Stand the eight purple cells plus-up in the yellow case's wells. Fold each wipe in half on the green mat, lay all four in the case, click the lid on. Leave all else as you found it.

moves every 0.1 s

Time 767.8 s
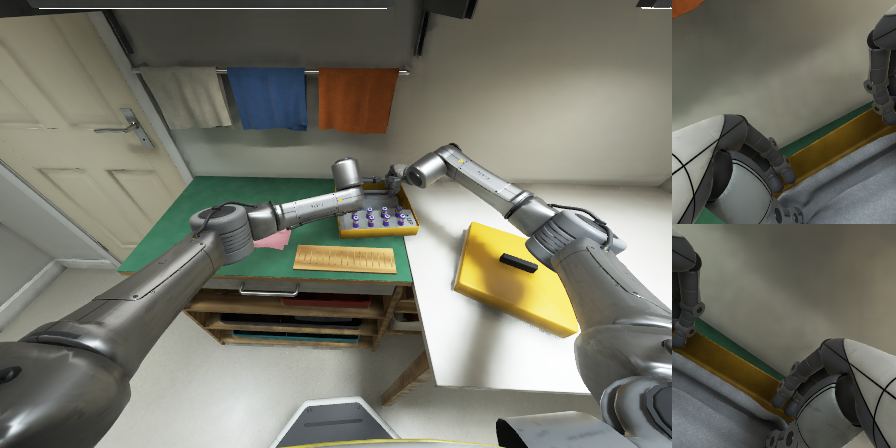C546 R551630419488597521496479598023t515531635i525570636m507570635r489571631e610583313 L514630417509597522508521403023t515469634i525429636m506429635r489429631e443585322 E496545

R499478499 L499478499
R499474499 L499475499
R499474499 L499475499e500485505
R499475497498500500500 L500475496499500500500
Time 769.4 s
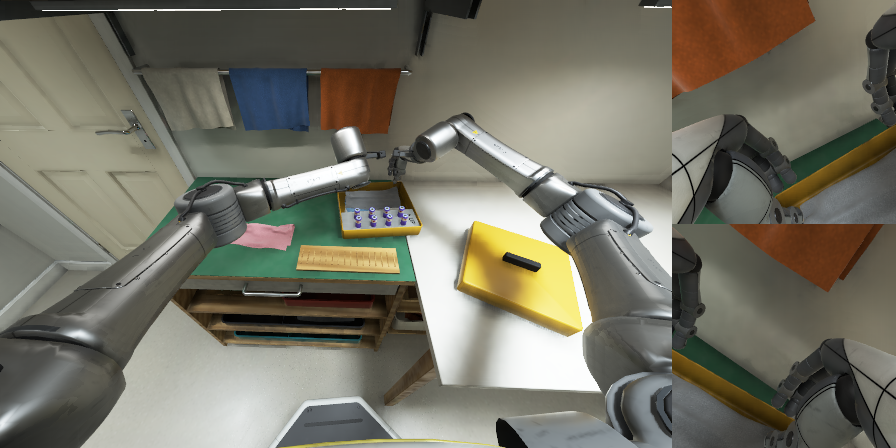C546 R551613415489598513496486599023t515531635i525570636m507570635r489571631e612573315 L514613413509599515508514401023t515469634i525429636m506429635r489429631e440576325 E496545

B503539493
B504548491
B504555490
B505561489
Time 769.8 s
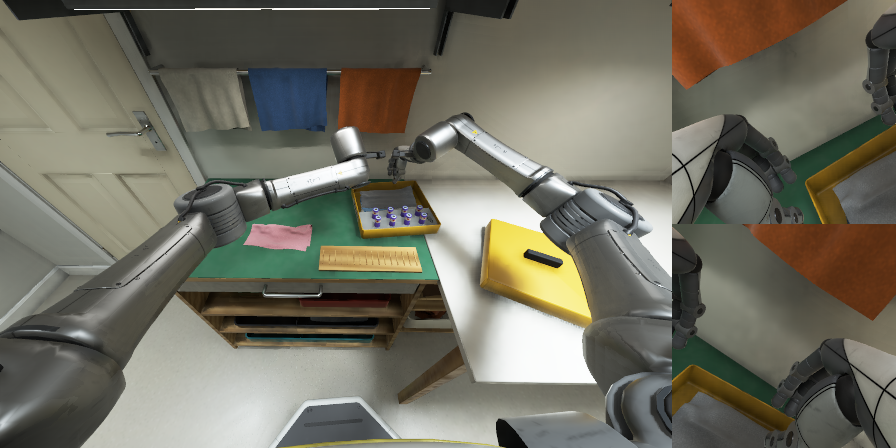C546 R551613415489599513496486599023t515531635i525570636m507570635r489571631e615573315 L514613413509599514508514401023t515469634i525429636m506429635r489429631e443576325 E496545

L499499498 B505566488
B506569487
B506571487
B506572487
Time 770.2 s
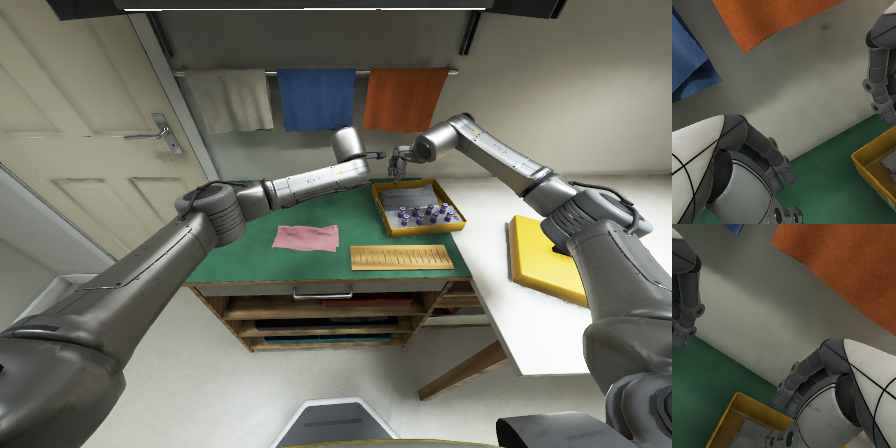C546 R551613415489599513496486599023t515531635i525570636m507570635r489571631e616573315 L514613413509599515508514401023t515469634i525429636m506429635r489429631e444576325 E496545

B506571487
B506568487
B505564488
B505559489
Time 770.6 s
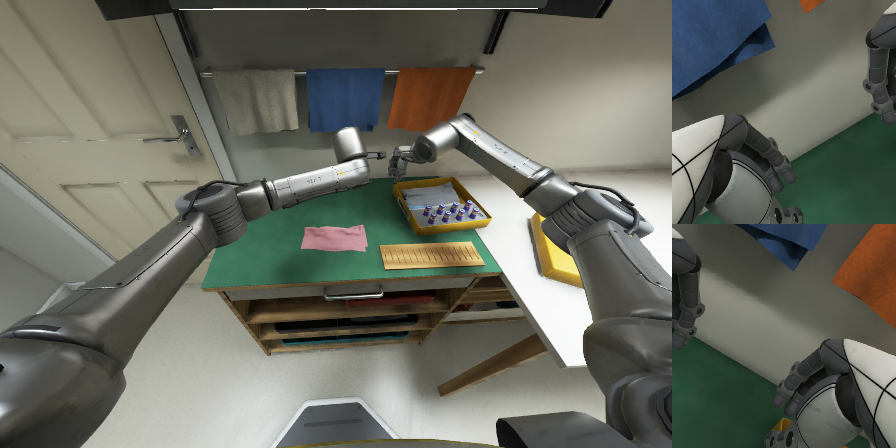C546 R552613415489599513496486599023t515531635i525570636m507570635r489571631e616573315 L515613413509599514508514401023t515469634i525429636m506429635r489429631e444576325 E496545

B504552490
B503544492
B503535494
B502525495
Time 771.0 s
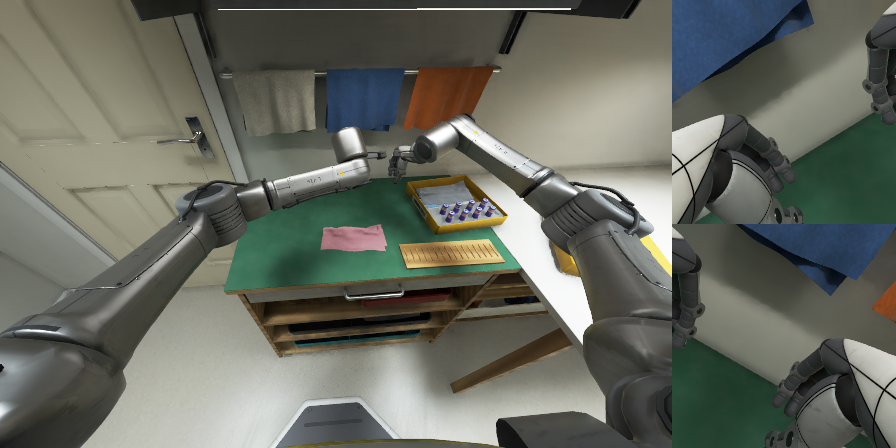C546 R552613415489599513496486599023t515531635i525570636m507570635r489571631e615573315 L515613413510598515508514401023t515469634i525429636m506429635r489429631e443576325 E496545

B501515497
hold
hold
hold
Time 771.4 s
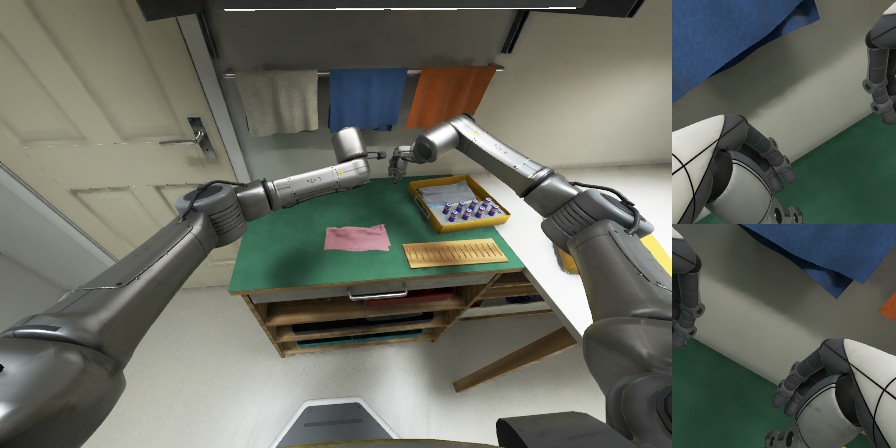C546 R551613415489599513496486599023t515531635i525570636m507570635r489571631e612573315 L514613413509599515508514401023t515469634i525429636m506429635r489429631e440576325 E496545

hold
hold
R496500494i500499500 L496500494
R495502488501500500500i500501500 L495503488501500500500t500502500i500499500m500499500r500499500
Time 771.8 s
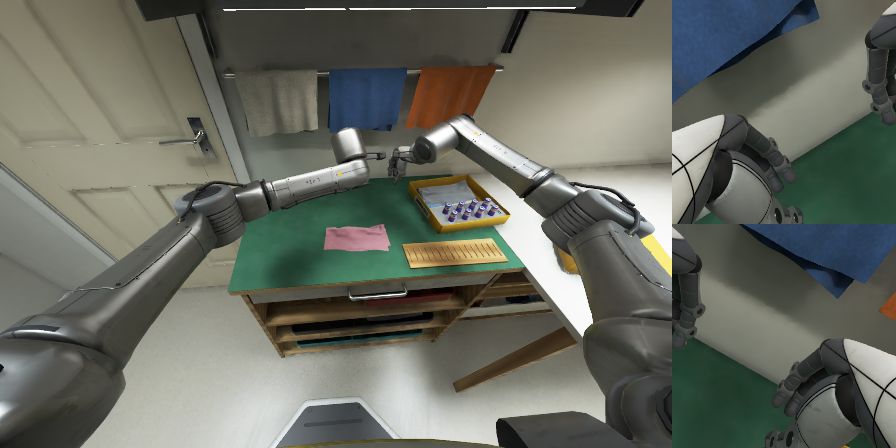C546 R551614414489598513496486599023t515531635i525570636m507570635r489571631e613573314 L514614412509598515508514401023t515469634i525429636m506429635r489429631e440576325 E496545

R493505481t500497500i500503500m500503500r500503500 L492505482t499503500i500497500m500497500r500497500
R490507475501500500500t500499500i500501500m500501500r500501500 L490507478501500500500t500501500i500499500m500499500r500499500
R487510469501500500500t499497500i500503500m500503500r500503500 L487510472501500500500t499504500i500497500m500496500r500496500
R485512464502500500500t500499500i500501500m500501500r500501500 L486513467501500500500t500501500i500499500m500499500r500499500
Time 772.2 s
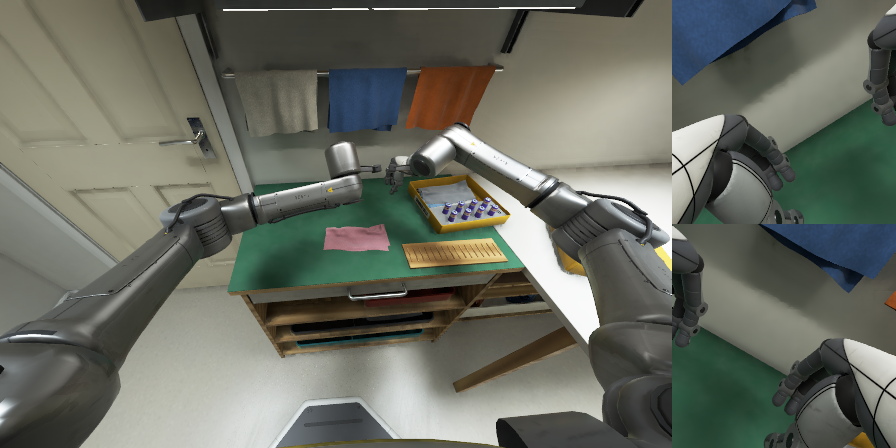C546 R546617403489598516496484599028t515528635i525573636m507573635r489574632e617575311 L510617402509598517508516402030t515472634i525426636m506426635r489425631e431582323 E496545

R484513461502499500500t499496500i500504500m500504500r500504500 L484514463502500500500t499504500i500496500m500496500r500496500e473518490
R483514459502499500500t500499500i500500499m500501500r500501500 L483514461502500500500t500501500i500499500m500499500r500499500e472517489
R482514458t500497500i500503500m500503500r500503500 L482515460t499504500i500496500m500496500r500496500e473518487
R482514458501500500500t500500499i500501500m500501500r500500499 L483515461501500501500t500501500i500499500m500499500r500499500e476518486
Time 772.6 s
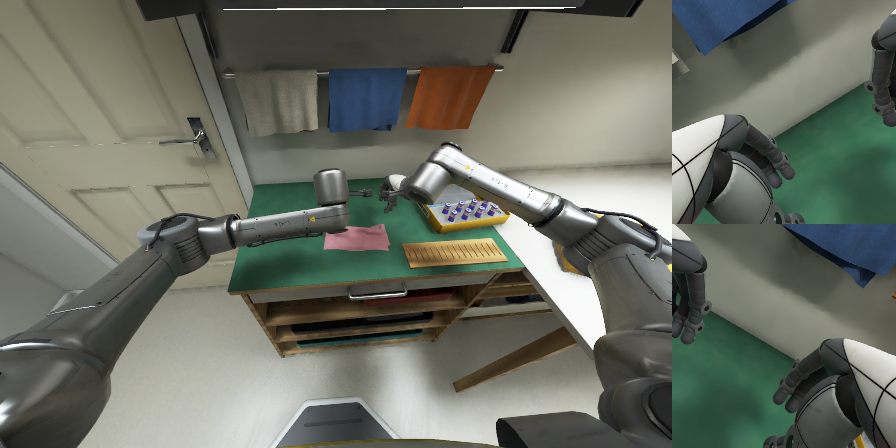C546 R540623387488598519495481598033t514526635i525576635m507576635r489576631e621580306 L503623387509598520508519402036t514475634i525423636m506423635r489422632e419590318 E496545

R483514461502500500500t499496499i500504500m500503500r500503500 L484516463502500501500t499504500i500496500m500496500r500496500
R485516464t499493500i500506500m500506500r500506500 L486517467t499506500i500494500m500494500r500494500
R489518472501499499500t498491500i500509500m500509500r500510500e498519492 L490519475501500500500t499508500i500492500m500492500r500492500
R493520481501500499500e497519493 L494520483
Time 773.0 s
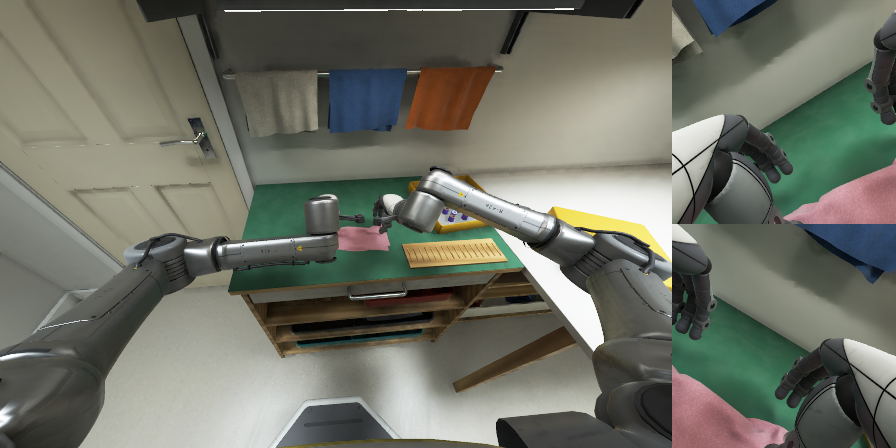C546 R535631374489597521495478597049t513518634i525583635m507584635r489584631e622586302 L498631375509597523508522403050t513482634i525416636m506415635r489415632e412597312 E496545

R496519490501500500500 L497519490
R498515496 L498514495500500500500
R499509498t500499500 L499508498
R499504498 L499505499
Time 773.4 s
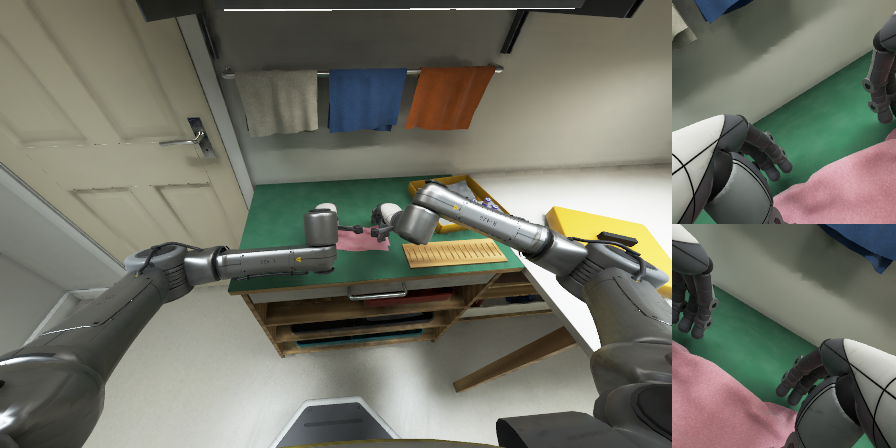C546 R534636373488597522495477597053t513516634i525585635m507586635r489587631e622590300 L498636373509597523508522403053t513484634i525414636m506414635r489414632e411601309 E496545

R499503499 L499503499
R499502499 L499502499
R500501499 L500501499
hold
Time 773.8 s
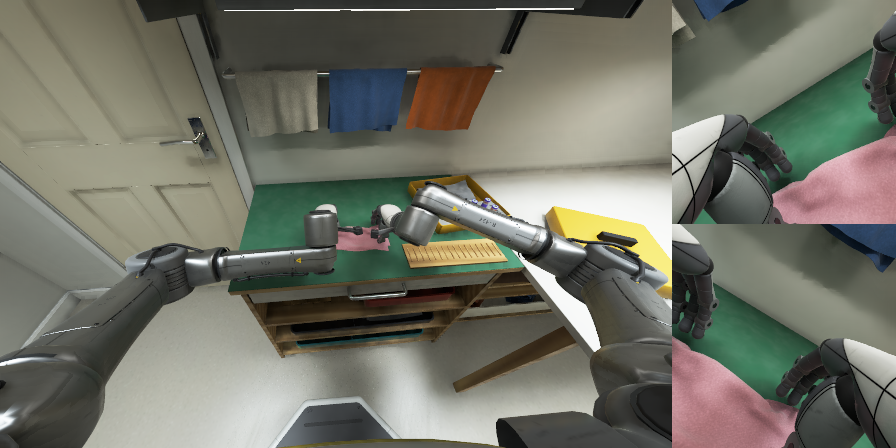C546 R534637373488597522495477597053t513516634i525585635m507586635r489587631e622591300 L498637374509597523508522403053t513483634i525414636m506414635r489414632e411602309 E496545

R500500498 L500500496501500500500
R500500496501500500500 L499500494
R500500494 L499500493501500500500e499500500
R500499493502500500500 L500500492501500500500t500503500e499499500
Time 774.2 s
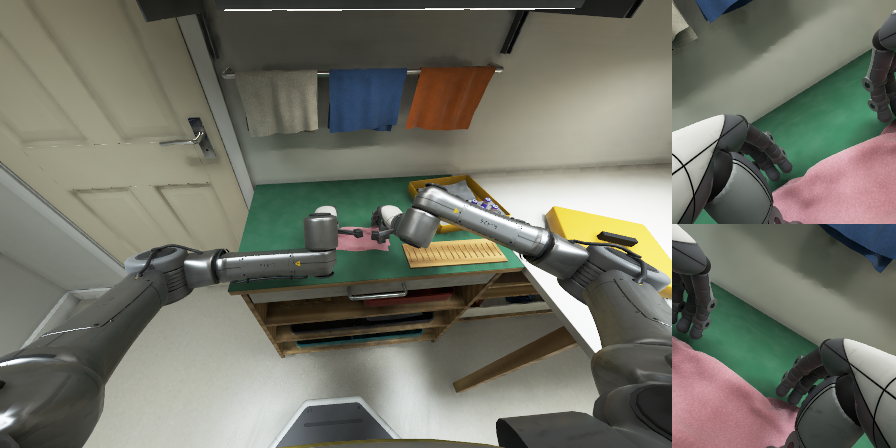C546 R534637371488597523495477597051t513518634i525585635m507586635r489587631e622591299 L498637372509597524508523403051t513481634i525414636m506414635r489414632e410602309 E496545

R499499494t499497500 L500499492
R499499494 L500499492501500500500t499504500
R500500494501500500500t499496500 L500500493502500500500t499504500
R500499494 L500500493
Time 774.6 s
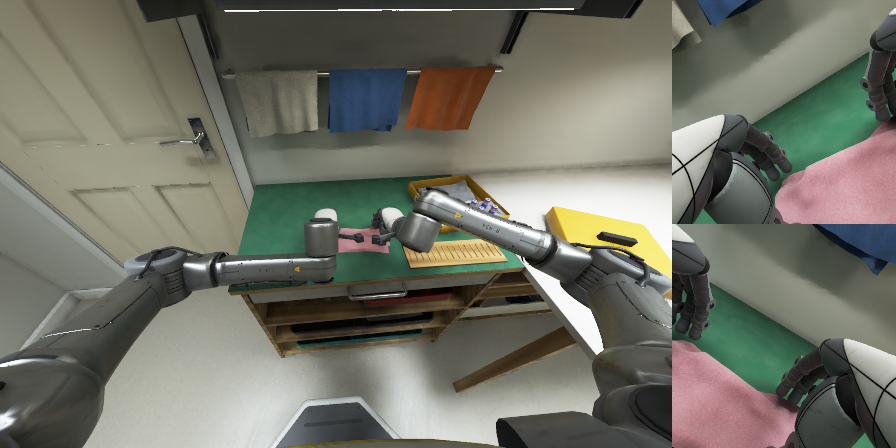C546 R534637369488596524495475597051t513518634i525585635m507586635r489587631e623592298 L498637369509596526508525404052t513482634i525414636m506414635r489414632e410603308 E496545

R500499494501500500500t499496501 L500500492501500500500t499504500
R500499494501500500500t499496501 L500500492t499505500
R500500494502500500500 L500500492501500500500
R499500494 L500500492
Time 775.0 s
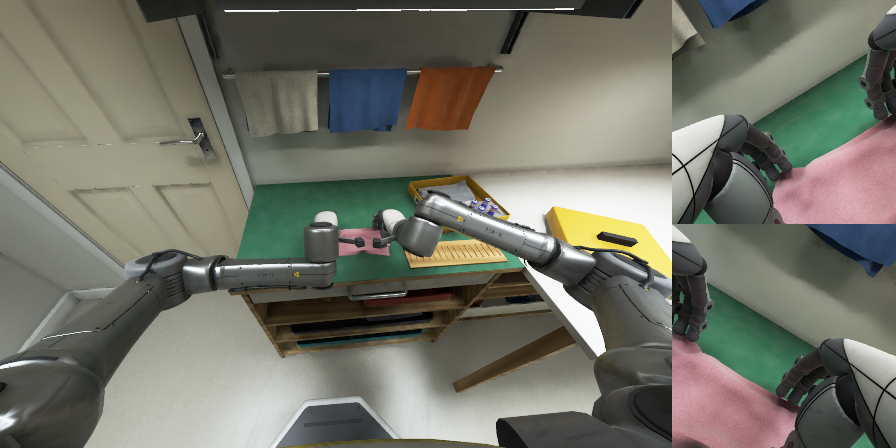C546 R535637367488596526495473596053t513516634i525585635m507586635r489587631e624592297 L498637366509596527508526404053t513484634i525414636m506414635r489414632e410604307 E496545

R499500494 L500500492501500501500
R499499494 L500499493
R500497496 L500496496500500500500
R499494499499500499500t499496499 L499493499
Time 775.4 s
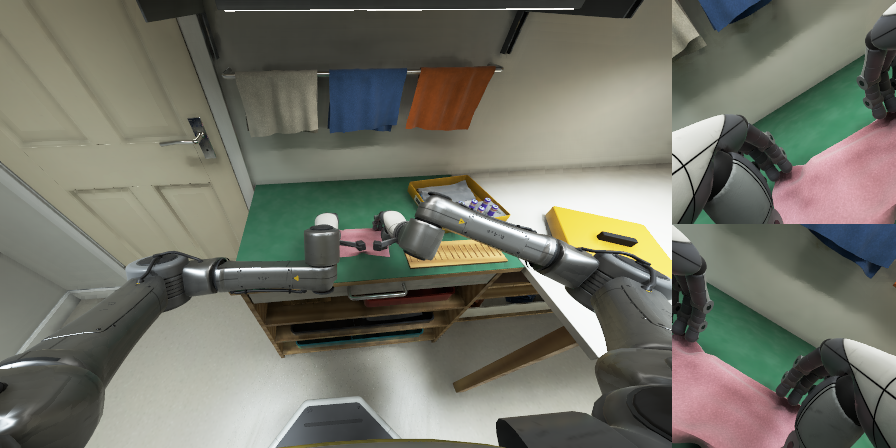C546 R535636366488596526495473596055t513514635i525585635m507586635r489587631e624592296 L498636364508596527508527404056t512487634i525414636m506414635r489414632e410605307 E496545

R499491501498500499500t500498499 L499491501498500500500t500499500
R499491502497500500500t500502500i500499500m500499500r500498500 L499492502497500500500t500498500i500501500m500501500r500502500
R499494507496500500500t500503500r500497500 L499495506496500499500t500496500i500502500
R498497512494500500500t501511499i499494499m500497499 L499497511494500499500t501489499i499506499m500503500r500502500e501490507
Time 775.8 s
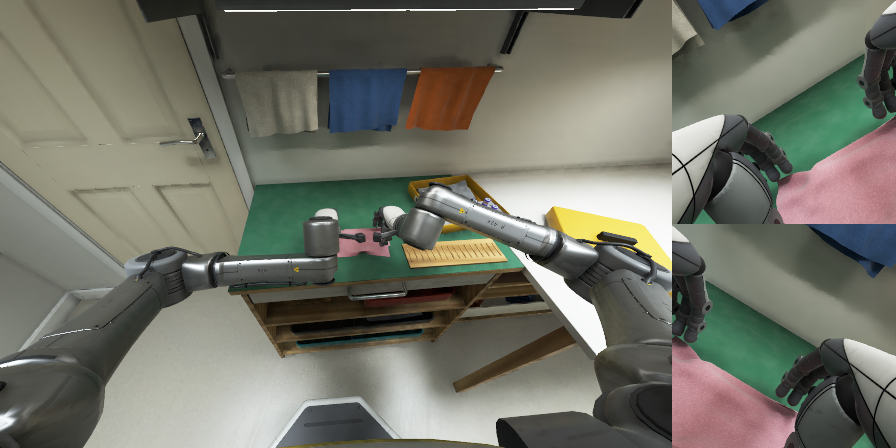C546 R535634368489597521495478597052t513516634i525584635m507585635r489584631e624590299 L498634366509597522508522403052t513484634i525416636m506415635r489415632e410603308 E496545

R498499515493500499500t500503500i500498500m500498500 L498498515493500499500t500497500i500502500e502488508
R498499515493500499500t500504500i500498500m500498500r500498500 L497499515493500499500t500495500i500503500r500502500e503489508
R498499515493500500500t500511499i500494500m500495500 L498499514493500499500t500489498i500507499m500504499
R498498513494500500500t500501500i500499500m500499500 L498498513494500500500t499500500i500501500m501500500
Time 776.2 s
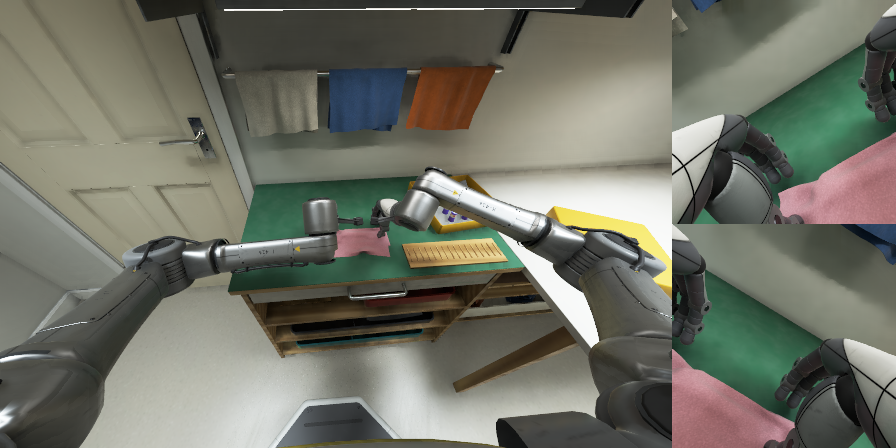C546 R534634374489599511495489599037t515526634i525578635m507580635r489582631e620587303 L498634372510599512508511401036t515473633i525423635m506419635r489417632e411598311 E496545

R499498508496500500500t499497500i500502500 L499498508496500500500i500497500m500500501
hold
hold
hold
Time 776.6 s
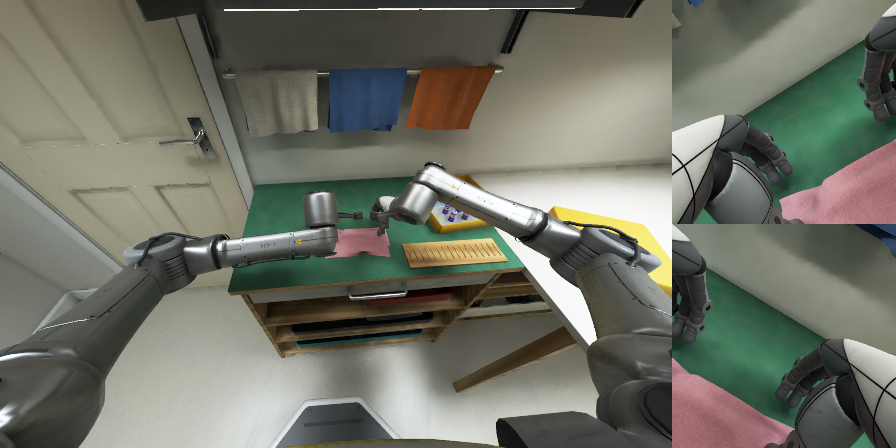C546 R534634375489599508495491600045t514520634i525582635m507582635r489582631e619586305 L498634374509599509508509401045t514479634i525418635m506418636r489417632e412597312 E496545

R500503502498501500500 L499503502498501499500
R501508504496502500500 L500508506496502499500
R500509503497502500500 L500509505497502500500
R500507501 L500507501
